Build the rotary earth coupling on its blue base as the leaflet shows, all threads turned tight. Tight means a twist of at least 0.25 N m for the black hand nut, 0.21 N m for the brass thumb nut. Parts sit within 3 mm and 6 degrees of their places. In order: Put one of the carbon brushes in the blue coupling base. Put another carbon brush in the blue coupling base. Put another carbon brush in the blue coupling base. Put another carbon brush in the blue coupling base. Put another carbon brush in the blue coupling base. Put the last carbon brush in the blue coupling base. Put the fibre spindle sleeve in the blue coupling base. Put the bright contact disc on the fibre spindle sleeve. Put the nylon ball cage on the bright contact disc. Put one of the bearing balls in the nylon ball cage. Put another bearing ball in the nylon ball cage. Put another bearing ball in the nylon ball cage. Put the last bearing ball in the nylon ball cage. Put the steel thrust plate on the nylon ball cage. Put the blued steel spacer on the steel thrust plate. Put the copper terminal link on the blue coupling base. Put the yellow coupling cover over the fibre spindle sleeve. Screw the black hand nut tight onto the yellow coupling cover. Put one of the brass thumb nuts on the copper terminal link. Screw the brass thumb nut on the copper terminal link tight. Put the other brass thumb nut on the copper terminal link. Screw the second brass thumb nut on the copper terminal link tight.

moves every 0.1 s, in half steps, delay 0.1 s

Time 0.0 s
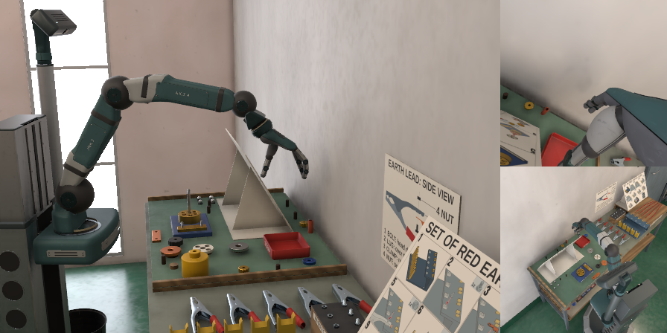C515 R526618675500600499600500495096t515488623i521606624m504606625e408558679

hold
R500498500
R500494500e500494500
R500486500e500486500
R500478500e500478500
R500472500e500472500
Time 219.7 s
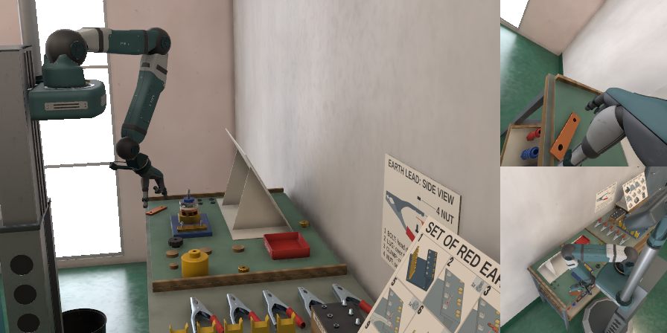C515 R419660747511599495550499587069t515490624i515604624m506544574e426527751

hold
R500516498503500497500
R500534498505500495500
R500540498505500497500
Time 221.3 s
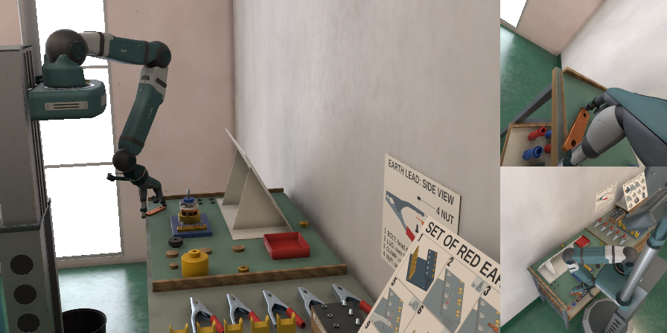C515 R418667745512599498551495586069t515490624i515603625m506544574e426537751

Ri500501500
hold
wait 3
R502500500t500507501i500493501
hold
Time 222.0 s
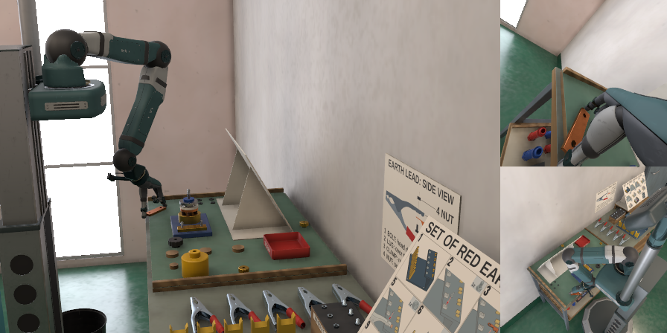C515 R418667745512599498551495586069t515490624i515604624m506544574e426537751

Rt500506500i500493500
R500500500t500504500i499500500
Rt499500500i500498500
Rt500505501i500493501m500500499
Rt500510502i500487502m500500497
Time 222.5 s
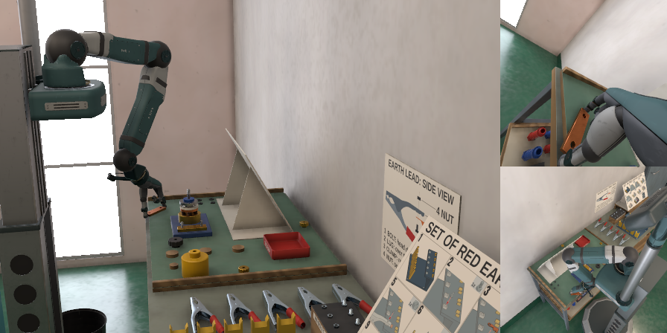C515 R418667745513599498551495586059t515496624i515597625m506544574e426537751

Rt500515502i500486502
Rm500500497
Ri501486501m500500497
Rt501514501m500500497
Rm500500497
Rm500500497
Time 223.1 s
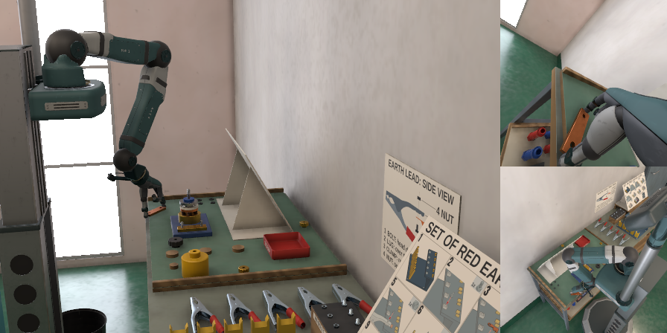C515 R419667745512599498551495586057t515498625i515595626m506544568e426537751

hold
Ri500486501m500500497
hold
Rm500500497
R500498500
R500496500
R500494500m500501499
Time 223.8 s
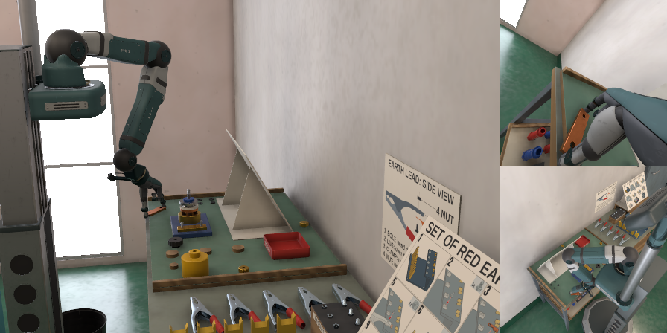C515 R419667745512599498551496586057t515498625i515595625m506544564e426537751

R500492500
R500490500
R500486500
R500484500
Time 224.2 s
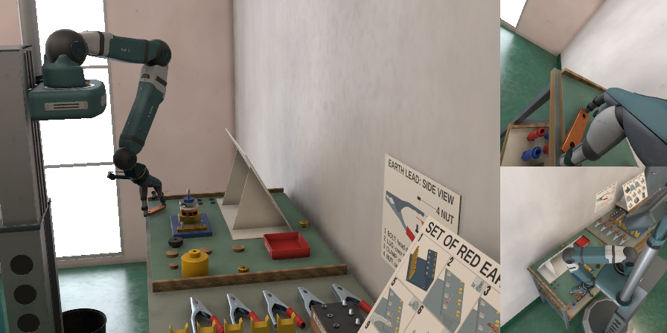C515 R419666745512599498551495586057t516498625i515595625m506545563e426536751

R498488500
hold
hold
hold
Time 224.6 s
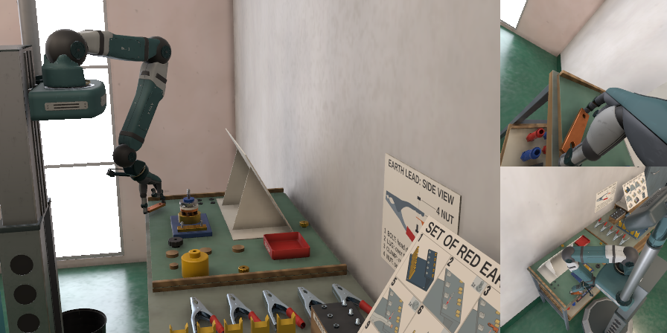C515 R418664745512599498551495586057t516498625i515595625m506545563e426534751

R502480499
R502458499
R505440497500502502500
R507434496500504502500
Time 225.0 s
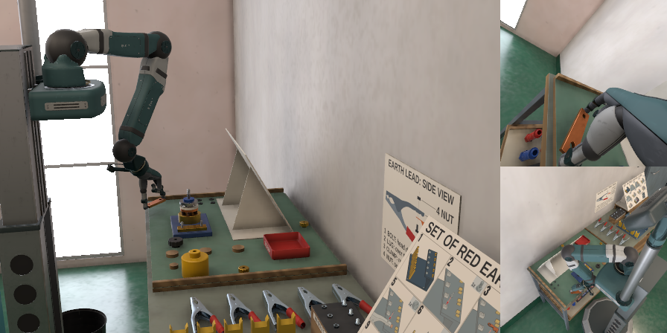C515 R419658745512599498551496586057t516498625i515595625m506545563e426530751

R516426494500506500500
R525420490500510500500
R539422483500514500500
R553432478500520500500
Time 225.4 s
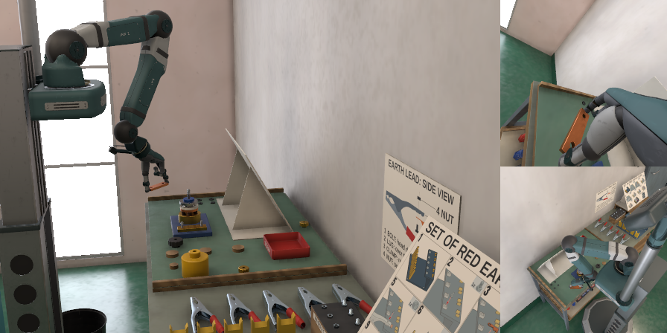C515 R423642744512599497556496583057t516498625i515595625m506545563e428513748

R566450473500524500500
R576468467500526500500
R582484460500528500500
R581492454500528500500
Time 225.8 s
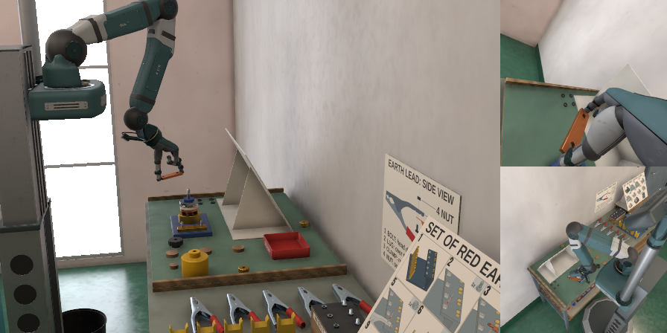C515 R436633738511599495569496572057t516498625i515595625m506545563e435499736

R577498447500528500500
R570498439500528500500
R557498427500528500500
R543498418500530500500
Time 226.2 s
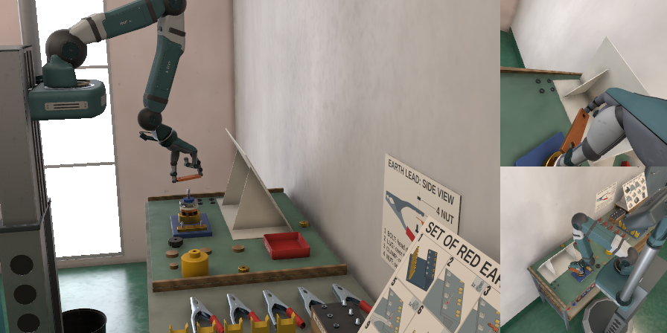C515 R451633727509599493583496556057t516498625i515595625m506545563e443496722

R528500410500530500500
R516502407500530500500t499514501
R507508405498528500500
R501520410498528500500
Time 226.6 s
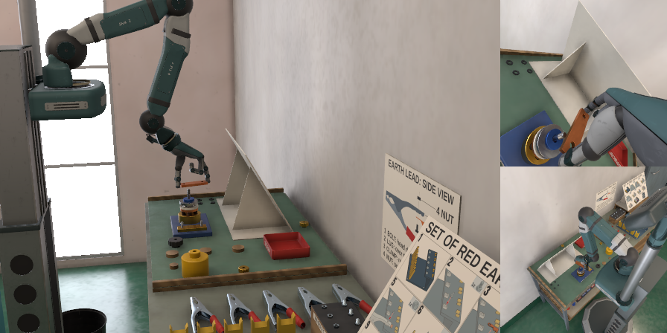C515 R456633708507599492593496537057t515498625i515595625m506545563e449496706

R499538419500526500500
R498556434500522500500
R499564454498514500500
R501564471498508500500
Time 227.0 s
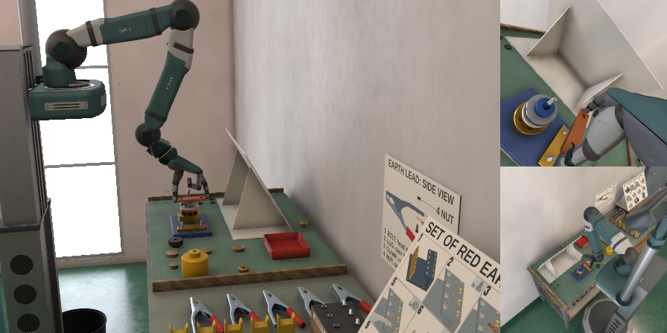C515 R456643694505599491598497520057t515497625i515595625m506545563e455506692

R499556485
R499544494
R501524496
R500508498
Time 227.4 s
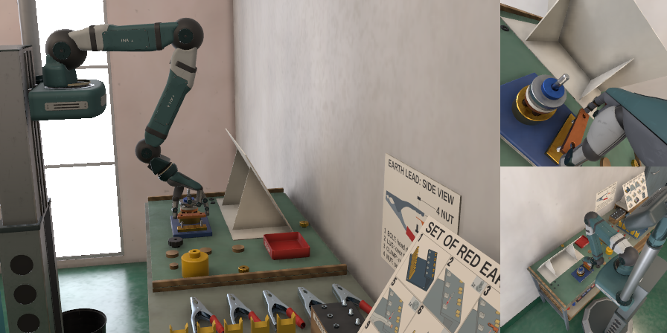C515 R456654691505599490598497518057t515497625i515595625m506545563e457519689

hold
hold
R498502500500500498500
R498508500501500496500
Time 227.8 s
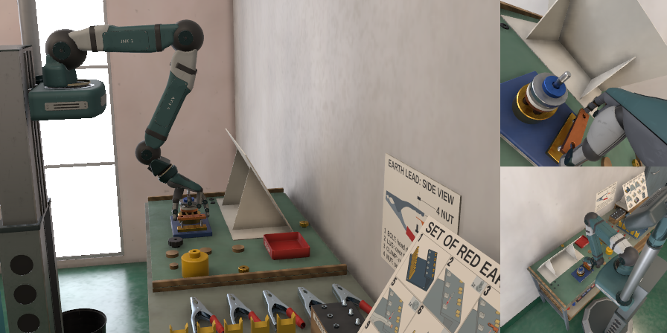C515 R456654691505599490598496518057t515497625i515595625m506545563e457520689

R498512500
R500510500
R502510500t501514501
R500508500
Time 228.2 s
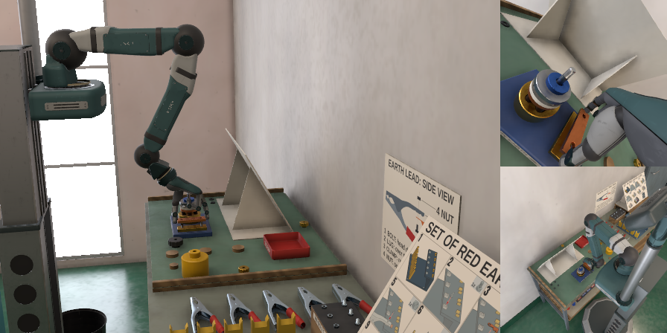C515 R455656691507599490598495518057t515497625i515595625m506545563e458523689

hold
R500502500
R500500500
hold
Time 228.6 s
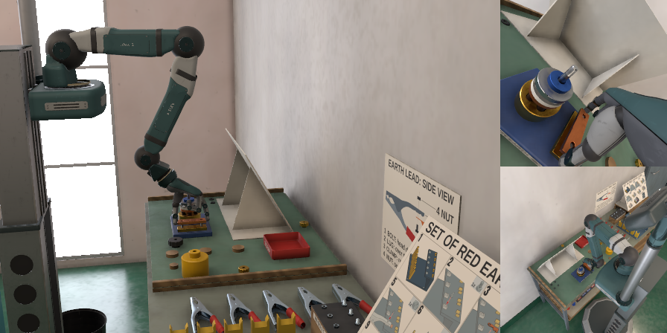C515 R455658691507599490598495518057t515497624i515595625m506545563e458524689

R500500500
R500508500
R500518500t500510501i500490501
R500514500t500503501i500497501
Rt500499500i500501500
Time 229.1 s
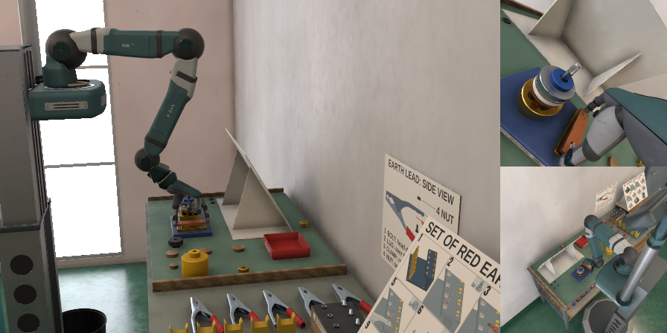C515 R455659691507599490598495518058t515497624i515595625m506545563e458526689

Rt500497500i500503500
Rt500495500i500505500
Rt500495499i500506499m500499505
Rm500499506
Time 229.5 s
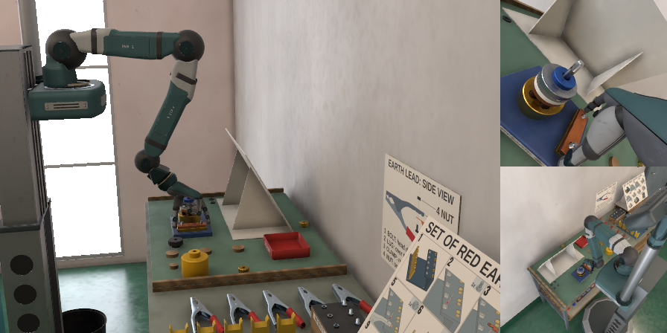C515 R455660691507599490598495518063t515494624i515599625m506545563e458527689

Ri500501500m500500506
Rm500500506
Rm500500506
hold
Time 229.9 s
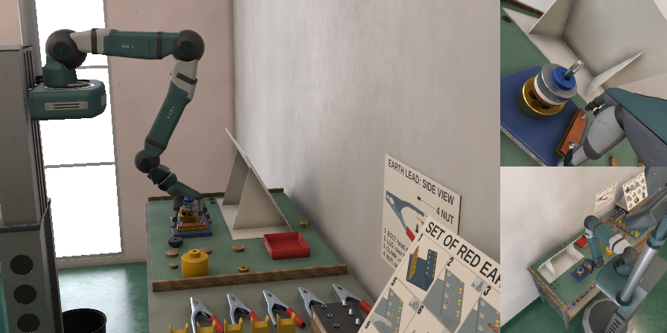C515 R455660691507599490598495518067t515491624i515603625m506544570e458527689

hold
hold
hold
R500484500t500501501
R500468500
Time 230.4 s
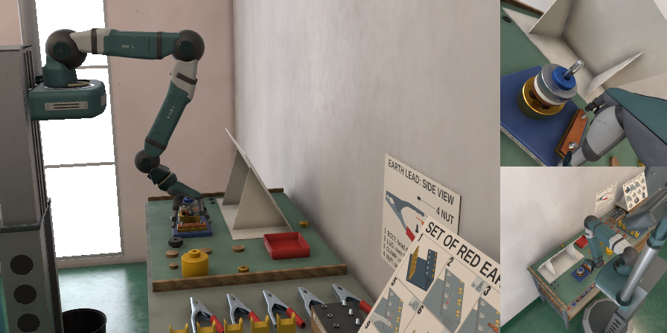C515 R455660691507599490598495518067t515490623i515602625m506544574e458527689

R500462500
R500466500
R500478500
hold
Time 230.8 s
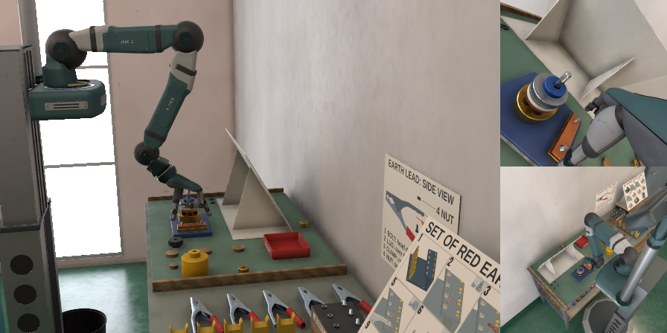C515 R455653691507599490598495518067t515491624i515602625m506544574e457520689

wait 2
Rt500499500i501500500m500500501
Ri503501500m499501512
Rt500498500i506503500m498514535
Rt500497499i507505499m499537546
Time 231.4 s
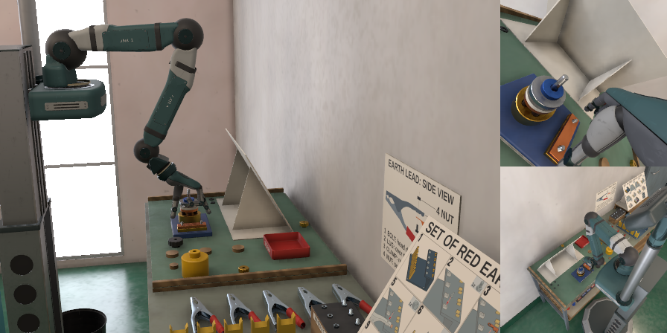C515 R455652691507599490598495518066t515491624i516601625m506543577e457519689

Ri506504499m501557537
Rm502543518
Rm502527502
Rm501512499
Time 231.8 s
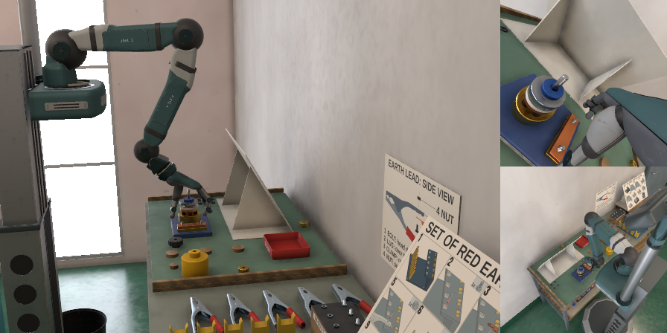C515 R455652691507599490598495518096t515488623i523606624m506594626e457519689

hold
Rm500504500
R501498494502504500500t500509501i500492501m500495500
R502494476504514501500i500490501m500495500
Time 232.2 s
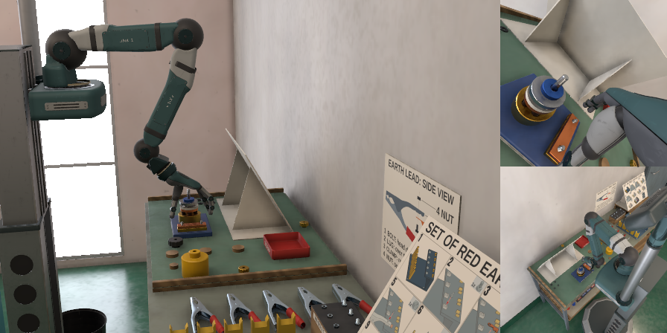C515 R455652691507599490598495518096t515488623i524606624m507606625e457519689

R504490458506524499500t500508501i500494501m500495500
R505490446509530498500i500497500m500495500
R504488439511534498500i500499500m500499500
R505488435511536498500t500505501i500497500m500498500
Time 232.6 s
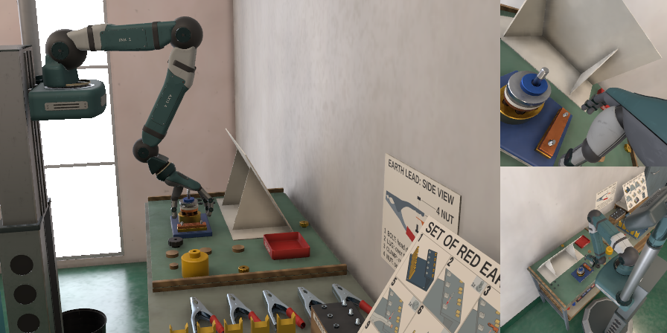C515 R456651684506600494600494503086t515497624i524597626m507600625e457518681

R506488434511536498500t500501500i500501500
R504490431511538497500t500506500i500498500m500496500
R502492431511538497500t500498500i501500500m500498500
R502492431511536497500
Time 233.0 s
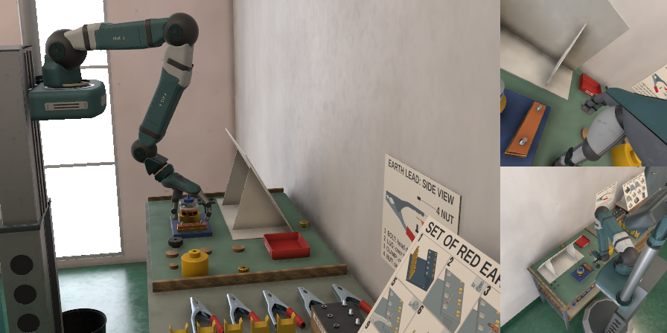C515 R457648671507600501597493476081t515500625i524596626m507597625e455515667

R505492429511536497500i500501500
R505494429512536495500
R503494429512536495500
R501496426510536494500
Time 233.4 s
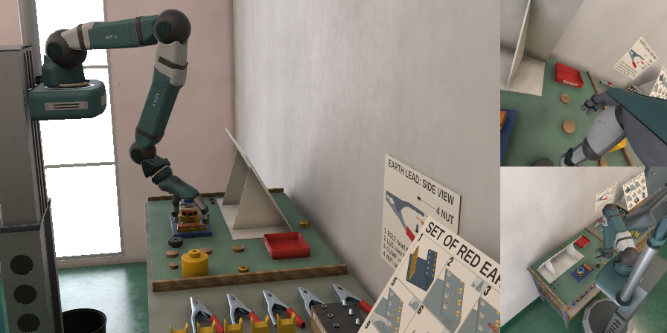C515 R458647657511599507587494451083t515498625i524595626m507596625e451513654

R502496424510536494500
R502498422512536493500
R502498422510536492500
R503502420510536492500
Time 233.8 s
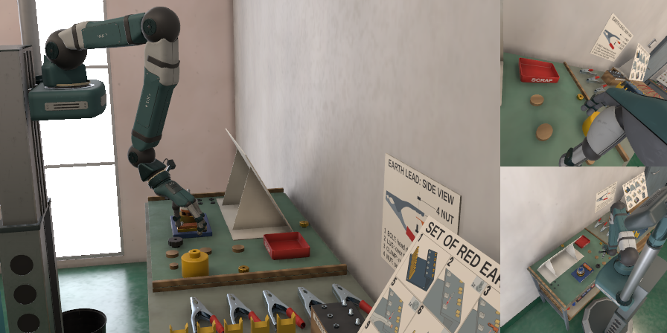C515 R459646642518598512571495430083t515498625i524596626m507596625e445511643

R501502420510534492500
R501502420511534490500
R502504424511532490500
R501504436508526492500
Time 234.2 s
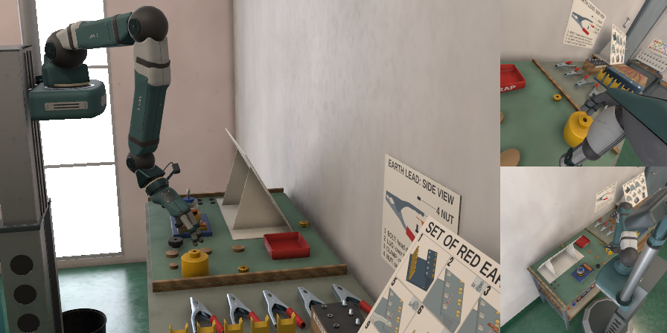C515 R460646626528595514551498414083t515498625i524596626m507596625e439511633

R499502452505518495500
R498502475502510499500
R498500491
R499500498
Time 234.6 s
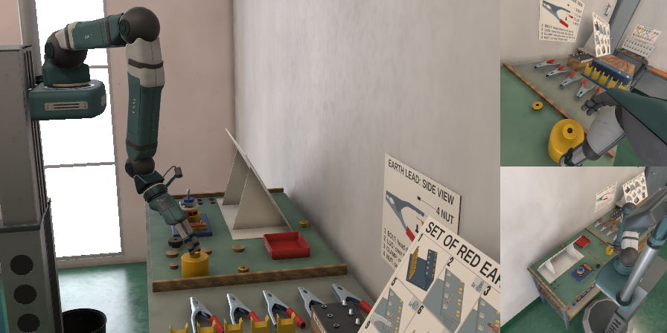C515 R461647616534593514538500407083t515498625i524596626m507596625e435511629

hold
R502504500
R513512505500496500500
R520526509500494500500
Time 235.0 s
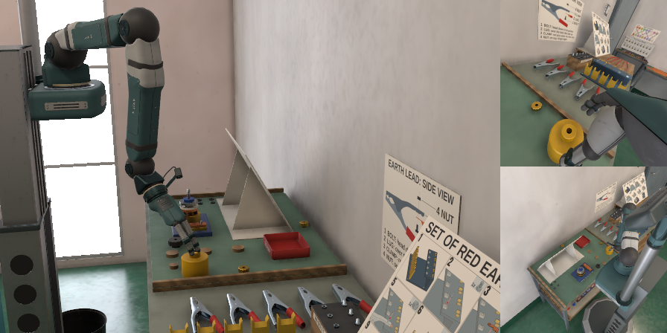C515 R461647616534593514538500407083t515498625i524596626m507596625e435512629

R517540506
R507548504
R502542500
R500530500
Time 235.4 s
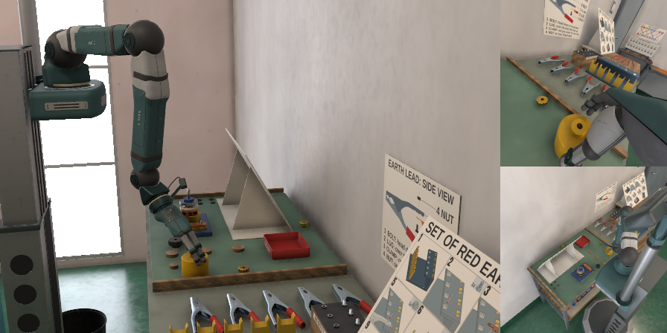C515 R464656617533593515540500408083t515498625i524596626m507596625e437519630

R500516500
hold
hold
Rt500503500i500496500m500495500
hold
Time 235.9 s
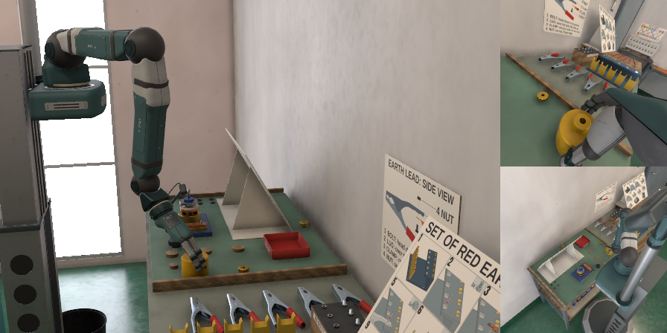C515 R464659617533593515540500408083t515498625i524596626m507596625e437523629

Ri500496500m500495500
Rt500503500i500496500m500495500
Ri500496500m500495500
Ri500496500m500495500
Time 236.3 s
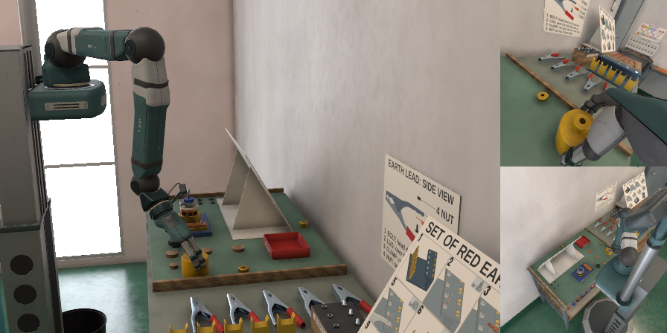C515 R464659617533593515540500408074t515501625i524591626m506590625e437523629

Rt500502500i500496500m500495500
Rt500502500i500496500m500501500
Ri500496500m500501500
Ri500499500m500498500
Rt500507500i500496500m500494499
Rt501514500i499493500m500491499
Rt501515500
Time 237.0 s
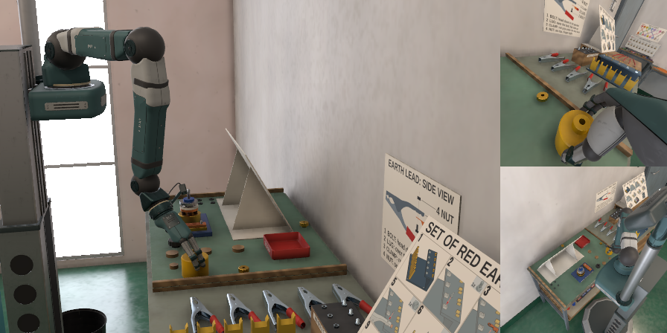C515 R464659617533593515540500408066t515505625i524586626m506585625e437523629

Rt501515500i499491500m500491499
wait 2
R502476507500498500500t500516499
R506454516500496500500
R517444541500490500500
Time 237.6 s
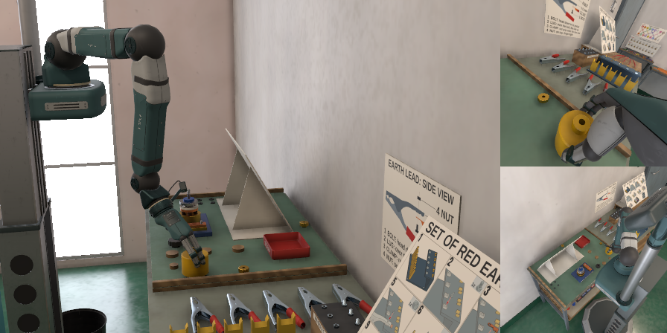C515 R464656618533593515541500409065t515505625i524585626m506584625e438522630

R525448568500482500500
R533452586500476500500
R535456595500474500500
R534460599500474500500
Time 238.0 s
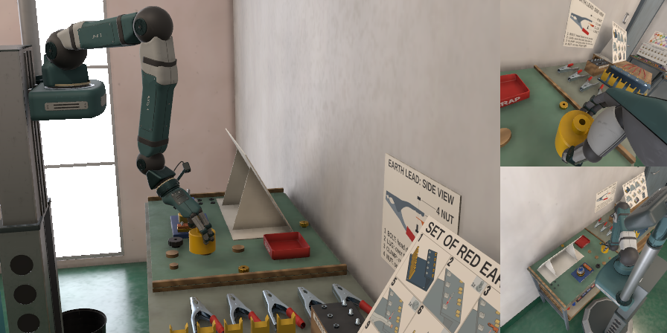C515 R469645632531593519553500415065t515505624i524585626m506585625e442511638

R529462602500474498500
R518464603500474498500
R507466607502474500500
R497466606502474500500
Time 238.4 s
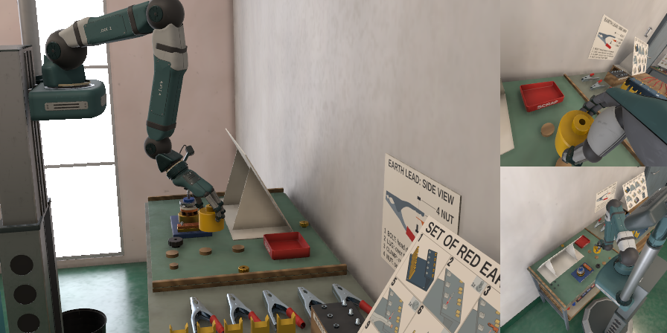C515 R474638652527593524568499426065t515505624i524585626m506585625e448503652

R487466606500474500500
R475468603500474500500
R467468603500474500500
R461470602502474500500
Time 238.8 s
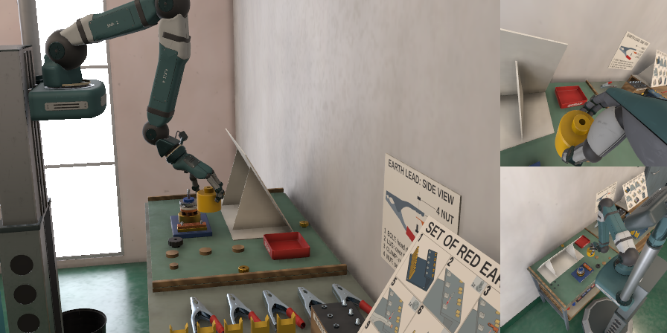C515 R470631674522593529580500440065t515505624i524585626m506585625e450497667

R456472598502472500500
R452474597500470500500
R452476595500470500500
R452482595502470500500
